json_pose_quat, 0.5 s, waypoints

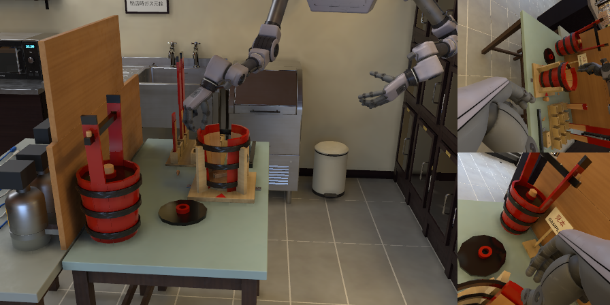R 633 -365 246, -2 5 -100, 78 -63 -5, 17, tips 15 30 124, 22 62 125, 5 62 126, -12 41 58, -27 39 53. L 279 163 363, -30 -95 -8, -72 17 67, 96, tips 15 12 123, 26 -105 124, 5 -106 125, -16 -106 122, -40 -102 103. Base. Camera 2117 345 795, -86 -35 -37, -37 93 0
{"right": {"position": [0.633, -0.365, 0.246], "rotation": [0.027, -0.903, -0.429, -0.003], "gripper": 0.017, "thumb": [0.015, 0.030, 0.124], "index": [0.022, 0.062, 0.125], "middle": [0.005, 0.062, 0.126], "ring": [-0.012, 0.041, 0.058], "little": [-0.027, 0.039, 0.053]}, "left": {"position": [0.279, 0.163, 0.363], "rotation": [0.653, 0.621, -0.396, 0.178], "gripper": 0.096, "thumb": [0.015, 0.012, 0.123], "index": [0.026, -0.105, 0.124], "middle": [0.005, -0.106, 0.125], "ring": [-0.016, -0.106, 0.122], "little": [-0.040, -0.102, 0.103]}, "base": [0.000, 0.000, 0.000]}

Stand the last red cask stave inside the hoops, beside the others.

{"right": {"position": [0.533, -0.465, 0.262], "rotation": [0.014, -0.952, -0.306, -0.001], "gripper": 0.032, "thumb": [0.016, 0.022, 0.124], "index": [0.023, 0.070, 0.125], "middle": [0.005, 0.070, 0.125], "ring": [-0.011, 0.040, 0.065], "little": [-0.027, 0.037, 0.059]}, "left": {"position": [0.278, 0.163, 0.363]}}
